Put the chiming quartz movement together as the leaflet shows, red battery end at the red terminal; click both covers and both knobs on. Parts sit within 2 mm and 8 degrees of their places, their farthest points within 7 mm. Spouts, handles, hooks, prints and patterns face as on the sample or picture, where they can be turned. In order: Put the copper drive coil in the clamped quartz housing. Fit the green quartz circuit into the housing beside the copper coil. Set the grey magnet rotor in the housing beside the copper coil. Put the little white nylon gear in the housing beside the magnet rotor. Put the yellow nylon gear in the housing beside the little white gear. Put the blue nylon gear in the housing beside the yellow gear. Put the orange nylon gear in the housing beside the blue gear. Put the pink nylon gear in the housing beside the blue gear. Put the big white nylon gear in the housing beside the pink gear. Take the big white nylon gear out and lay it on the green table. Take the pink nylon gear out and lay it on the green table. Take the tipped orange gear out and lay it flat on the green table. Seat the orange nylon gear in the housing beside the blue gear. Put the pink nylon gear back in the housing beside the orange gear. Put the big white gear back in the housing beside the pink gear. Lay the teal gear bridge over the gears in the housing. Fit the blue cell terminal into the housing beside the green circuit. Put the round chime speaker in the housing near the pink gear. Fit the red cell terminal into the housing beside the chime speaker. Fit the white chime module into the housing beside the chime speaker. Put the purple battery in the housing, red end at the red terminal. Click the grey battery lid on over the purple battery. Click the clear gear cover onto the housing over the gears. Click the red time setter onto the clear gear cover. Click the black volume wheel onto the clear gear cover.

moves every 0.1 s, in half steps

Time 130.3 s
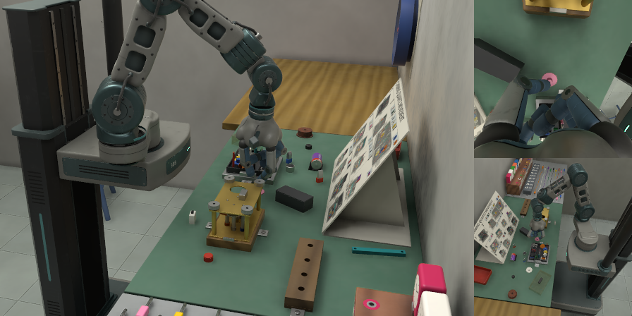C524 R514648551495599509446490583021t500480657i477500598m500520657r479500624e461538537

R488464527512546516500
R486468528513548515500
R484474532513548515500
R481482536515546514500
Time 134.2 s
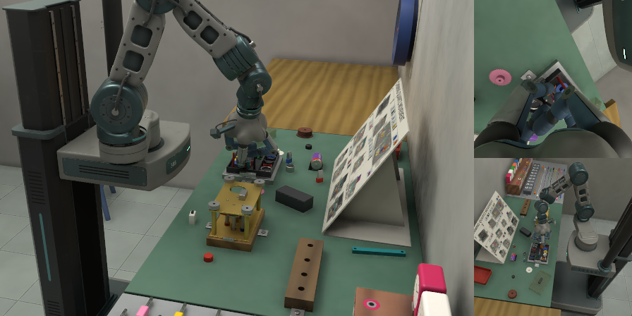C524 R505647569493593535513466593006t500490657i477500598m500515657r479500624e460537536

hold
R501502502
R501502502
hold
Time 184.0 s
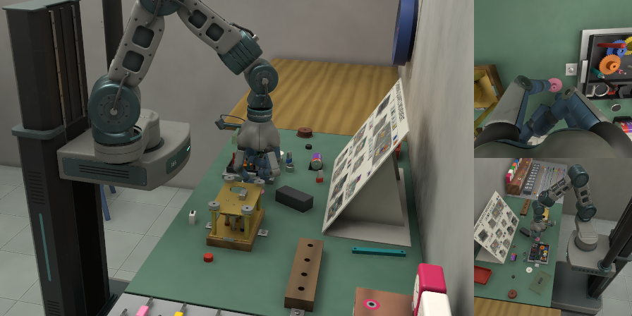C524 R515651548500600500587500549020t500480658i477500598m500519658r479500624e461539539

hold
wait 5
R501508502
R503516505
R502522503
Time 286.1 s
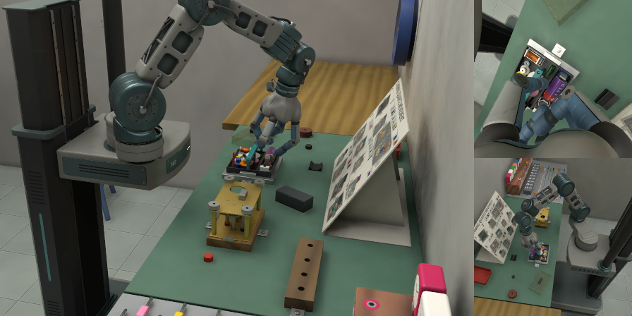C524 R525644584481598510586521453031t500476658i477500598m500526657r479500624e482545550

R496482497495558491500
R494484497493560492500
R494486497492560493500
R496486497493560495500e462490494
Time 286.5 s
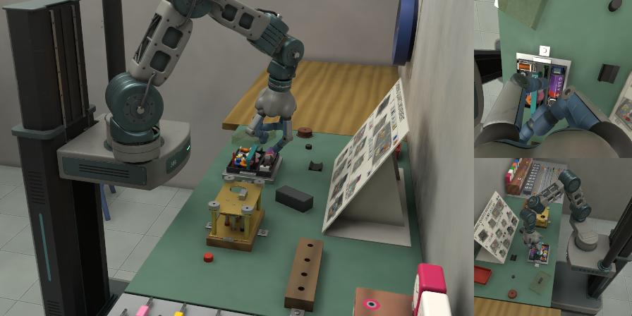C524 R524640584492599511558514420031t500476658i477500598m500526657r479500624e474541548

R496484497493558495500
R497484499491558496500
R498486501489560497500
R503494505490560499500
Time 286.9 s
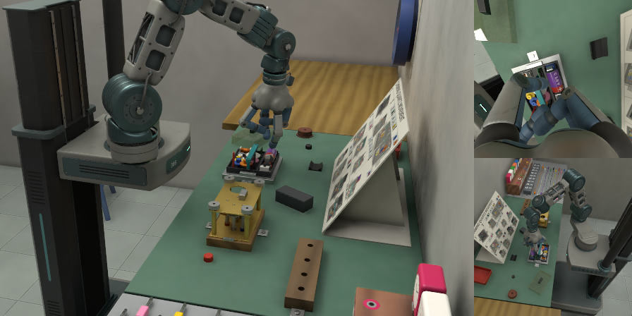C524 R524637583498600507519507402031t500476658i477500598m500526657r479500624e469540548

R506504506490558499500
R506512506490550499500
R503514505493542499500
R501512502496532500500
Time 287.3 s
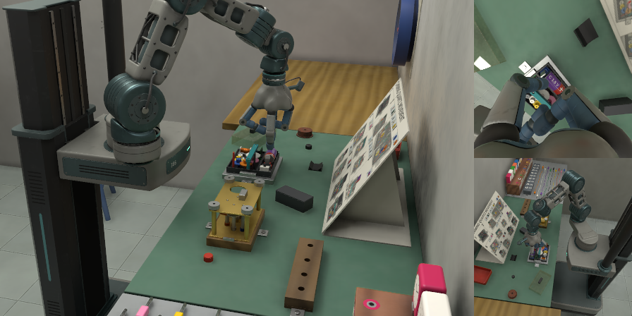C524 R525640584500600501485501401031t500476658i477500598m500526657r479500624e470540551

R500510500496522500500
R500506500498512501500
hold
hold
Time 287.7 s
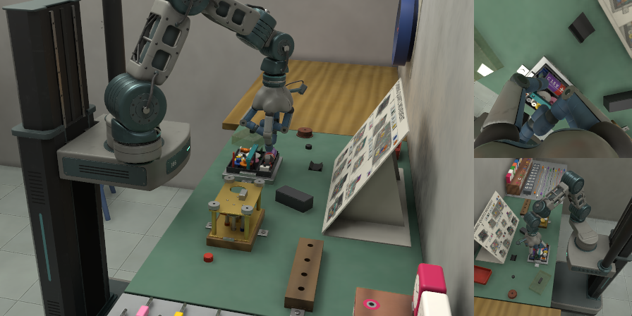C524 R525641584500600500477500403031t500476658i477500598m500526657r479500624e471540552

R500502500
hold
hold
hold
Rt500511500m500493501
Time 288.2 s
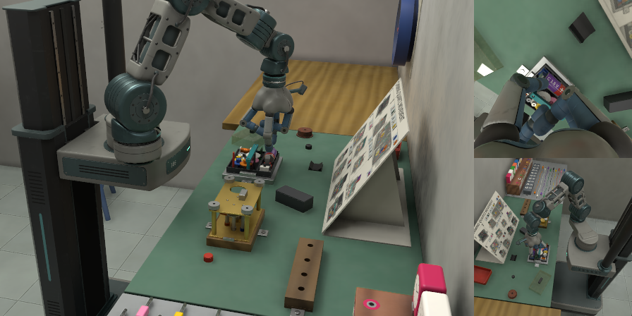C524 R525641584500600500477500403031t500476658i477500598m500526657r479500624e471540552

hold
Rm500493501
Rm500492499
Rm500494499
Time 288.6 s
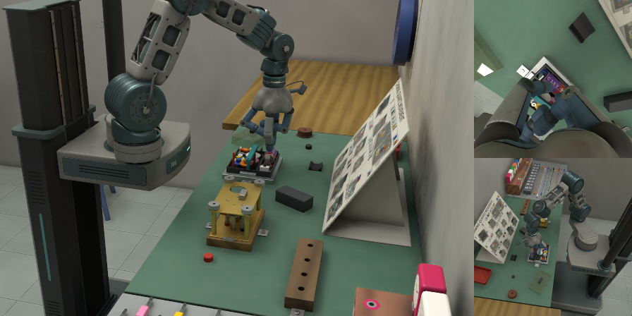C524 R525641584500600500477500403011t500486658i477500598m500516658r479500624e471540552

hold
hold
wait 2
R500502500
R500506500
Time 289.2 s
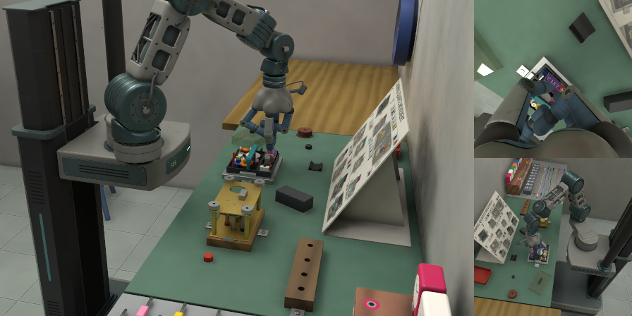C524 R525641584500600500477500403008t500486658i477500598m500514657r479500624e471540552

R500510500
R500510500
R500508500
R500508500
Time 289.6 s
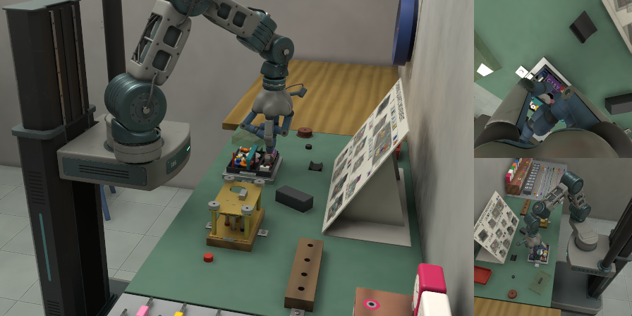C524 R525643584500600500477500403008t500487657i477500598m500514657r479500624e472541552

hold
Rt500499500
Rm500500501
Rt500498501
hold
R500498500500498500500m500501502
R500482500500492500500
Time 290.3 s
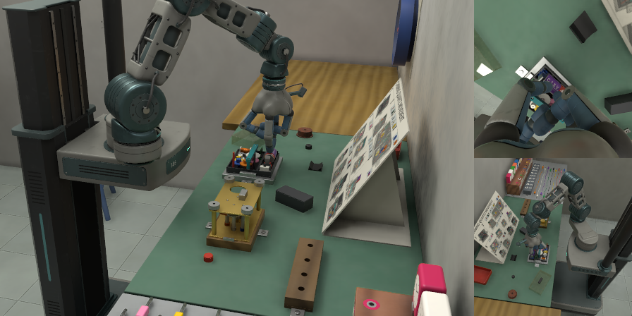C524 R525642584500600500478500402009t500485658i477500598m500514658r479500624e472541552

R502468495500488500500t500501500m500501500
R504464486500484500500
R508474466500476500500
R515490441500466500500
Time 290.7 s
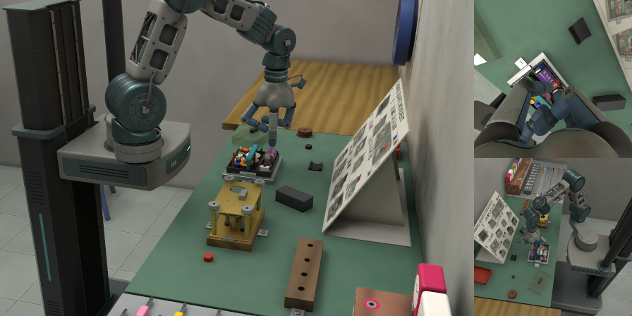C524 R526636579500600500493500400008t500486658i477500598m500514658r479500624e469539550

R522504421500458500500
R524514413500448500500
R524518408500442500500e503510473
R521516408499440498500e501514474
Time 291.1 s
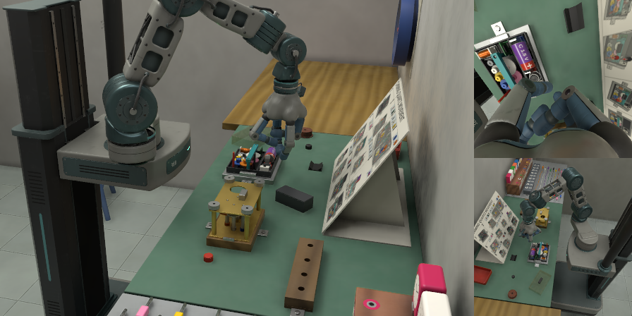C524 R531639561500600501531501405008t500487658i477500598m500514658r479500624e470540544

R519518407499440498500
R519518407498442501500
R518520410498450501500
R516518418499458498500
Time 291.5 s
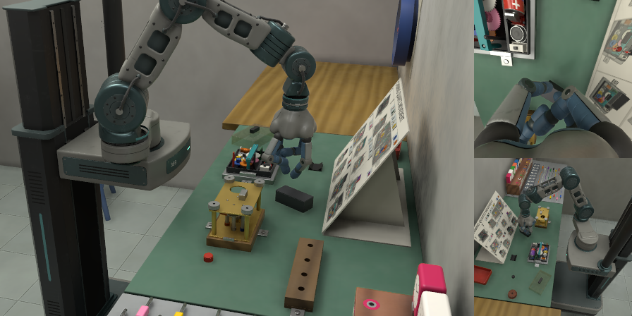C524 R535643542499600500564500423008t500487658i477500598m500514658r479500624e472542538

R512516436499470498500
R509516456500480500500
R507514475500488500500
R501508490
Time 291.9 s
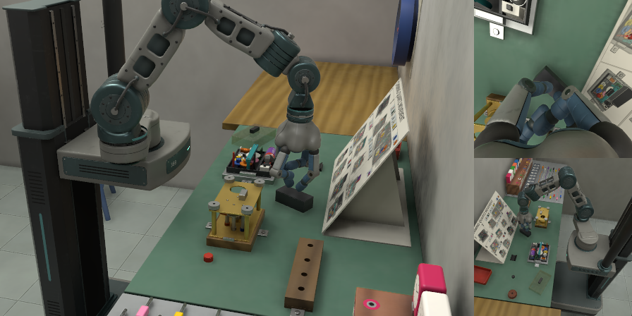C524 R536646533500600501574501433008t500487658i477500598m500514658r479500624e474544534

hold
hold
hold
R500502500
hold
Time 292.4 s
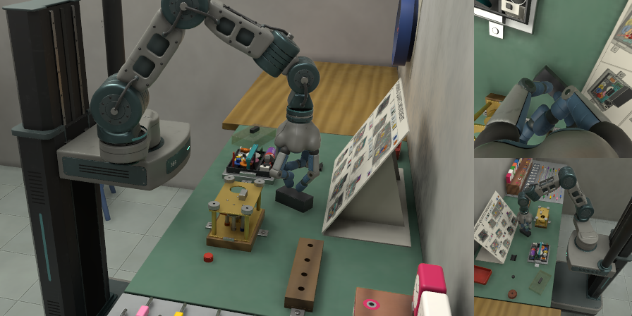C524 R536646534500600500574500433008t500487658i477500598m500514658r479500624e474544534

hold
hold
Rt500490498m500507500
hold
Rt500487499m500507500
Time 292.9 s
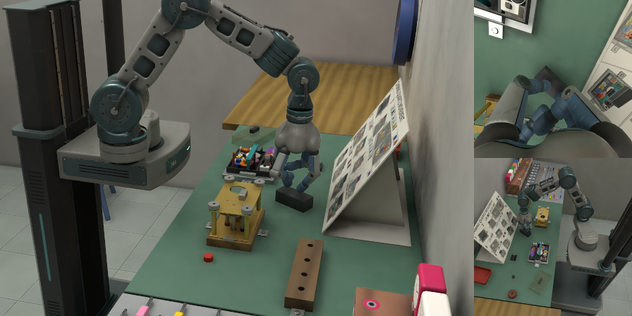C524 R536646534500600500574500433020t500479656i477500598m500518658r479500624e474544534

Rt500482502m500507499
Rt500480502m500507499
Rt500480501m500508500
Rt500481500m500510501
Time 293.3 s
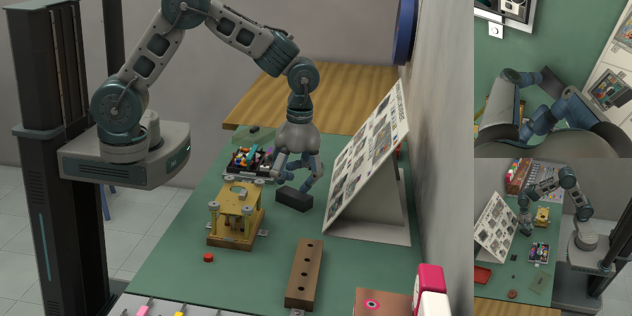C524 R536646534500600500574500433051t500457658i477500598m500526657r479500624e474544534

Rm500511501
Rm500511501
Rm500511500
Rm500512500
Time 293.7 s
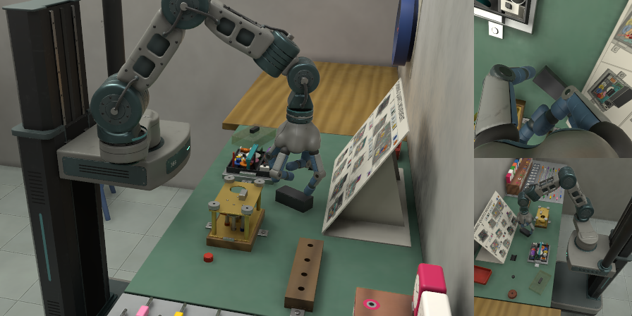C524 R536646534500600500574500433076t500444658i477500598m500539658r479500624e474544534

Rm500512500
Rm500512500
Rm500511499
hold
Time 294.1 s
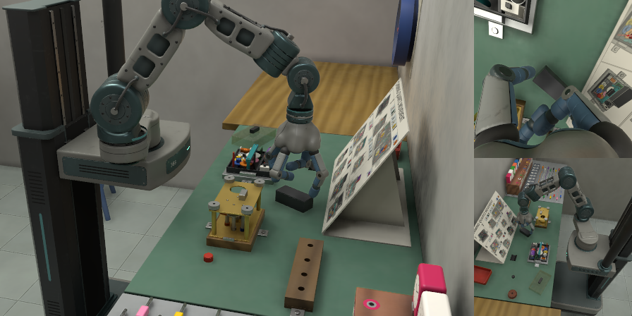C524 R536646534500600500574500433090t500444658i477500598m500554658r479500624e474544534

hold
hold
R499510498
R498522497
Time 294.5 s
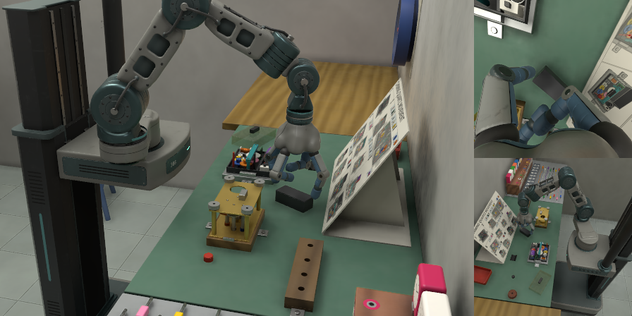C524 R536648533500600500574500433094t500444658i477500598m500558657r479500624e475544534

R498528497
R499526498500502500500
R500516500
R502508499
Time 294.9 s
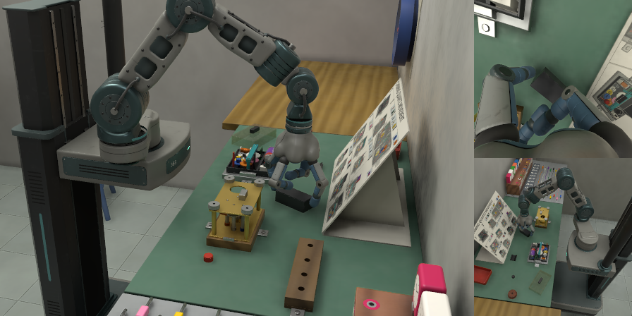C524 R536652533500600500573500432094t500444658i477500598m500558657r479500624e477546534

hold
R500500500
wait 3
Rt500508500m500492500
hold
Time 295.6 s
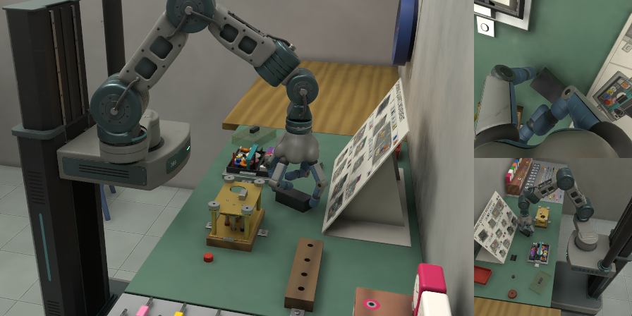C524 R536652533500600500573500432087t500448658i477500598m500554657r479500624e477546534

Rt500507500
Rm500496500
Rt500504499m500494500
Rt500505499m500492500
Rt500507498m500490499
Rt500507498m500488499
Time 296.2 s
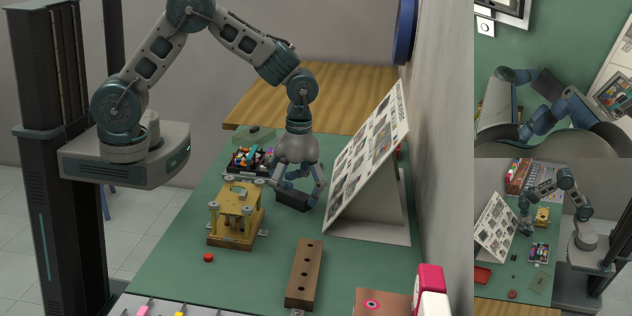C524 R536652533500600500573500432081t500452657i477500598m500552658r479500624e477546534

Rt500508498m500486498
Rm500484497
hold
hold
R499488503500504500500
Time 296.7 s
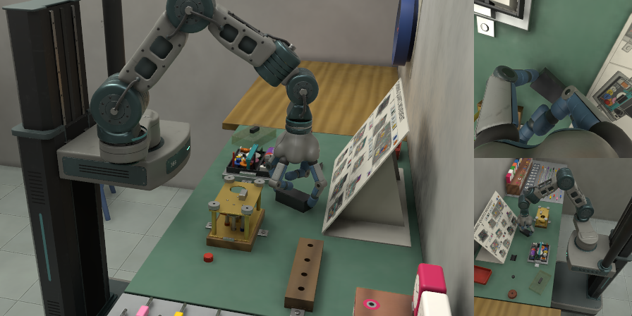C524 R536652533500600500573500432080t500452657i477500598m500551658r479500624e477546534

R499476510500508500500
R493468529500516500500
R489464550500526500500
R484460569500538500500
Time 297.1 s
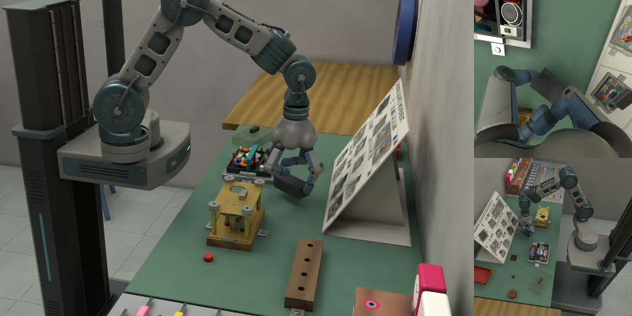C524 R534645540500600500562500422080t500452657i477500598m500551658r479500624e473543536

R482460579499548498500
R480464582500554500500
R480468582502556499500
R480476582502556499500
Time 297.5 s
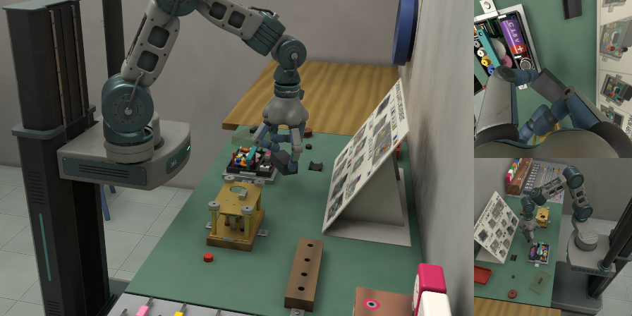C524 R530638557502600500528499404080t500452657i477500598m500551658r479500624e468539542

R481482584502556499500e485496522
R481488589500554500500e492502527
R480494587500550500500
R483500581500540500500
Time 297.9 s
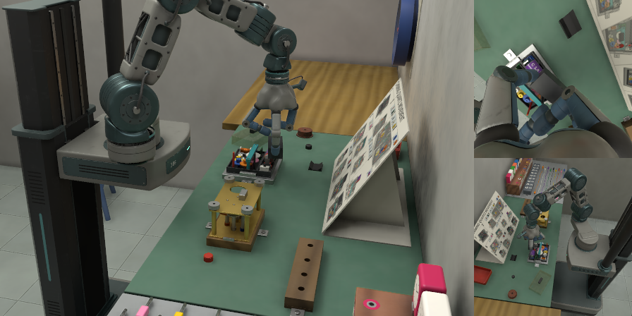C524 R526636576502600499491499400080t500452657i477500598m500551658r479500624e467539547

R488504569502532499500
R491508549502522499500
R494510531502514499500
R499508514
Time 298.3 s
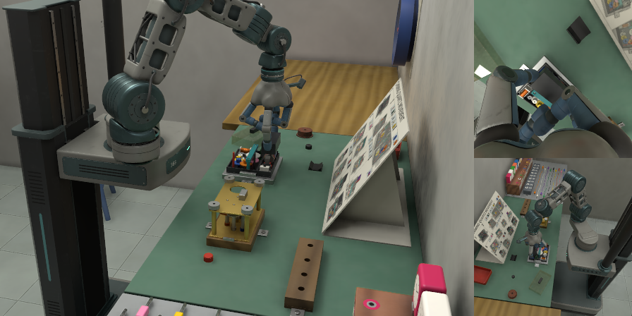C524 R525638585502600499477500403080t500452657i477500598m500551658r479500624e468539551

R500504504
hold
hold
R500500500
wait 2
R502502499499500507500
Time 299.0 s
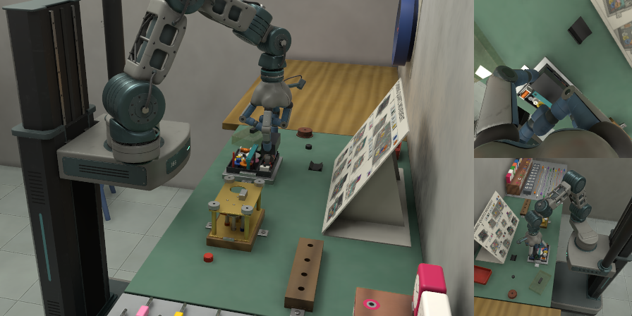C524 R525638585502600499477500403080t500452657i477500598m500551658r479500624e469540552

R502504499500500512500
R502508499
R499512498
R499514498
